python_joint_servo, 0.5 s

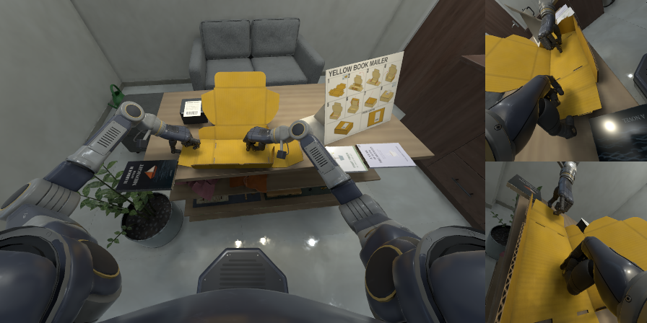R joints 32 45 -59 75 81 -59 -53, 554 -25 13, 14 33 -93, 33 87 36, 0, tips 21 44 80, 17 47 124, 6 44 74, -10 40 66, -22 39 60. L joints 52 68 -79 67 104 -74 -69, 535 231 22, 2 -7 -100, -23 97 -7, 32, tips 16 -14 108, 16 -78 108, 6 -44 75, -10 -40 66, -21 -39 60. Torso joints 501. Base. Head 0 54. Camera 101 1 552, 58 0 -81, 0 -100 0
right.servo_j([0.566, 0.779, -1.035, 1.309, 1.416, -1.026, -0.932])
right.gripper.move(0.000)
right.move_thumb(0.021, 0.044, 0.080)
right.move_index(0.017, 0.047, 0.124)
right.move_middle(0.006, 0.044, 0.074)
right.move_ring(-0.010, 0.040, 0.066)
right.move_little(-0.022, 0.039, 0.060)
left.servo_j([0.916, 1.188, -1.380, 1.177, 1.808, -1.299, -1.209])
left.gripper.move(0.032)
left.move_thumb(0.016, -0.014, 0.108)
left.move_index(0.016, -0.078, 0.108)
left.move_middle(0.006, -0.044, 0.075)
left.move_ring(-0.010, -0.040, 0.066)
left.move_little(-0.021, -0.039, 0.060)
torso.move(0.501)
base.move(0.000, 0.000, 0.000)
head.move(0.000, 0.951)

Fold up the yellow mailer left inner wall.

right.servo_j([0.549, 0.770, -1.043, 1.273, 1.409, -1.014, -0.952])
right.move_index(0.015, 0.060, 0.127)
right.move_middle(0.007, 0.043, 0.074)
right.move_ring(-0.010, 0.041, 0.067)
right.move_little(-0.022, 0.038, 0.060)
left.servo_j([0.756, 1.365, -1.480, 1.255, 1.696, -1.302, -0.899])
left.gripper.move(0.027)
left.move_thumb(0.017, -0.019, 0.106)
left.move_index(0.016, -0.078, 0.107)
left.move_middle(0.006, -0.043, 0.074)
left.move_ring(-0.010, -0.040, 0.067)
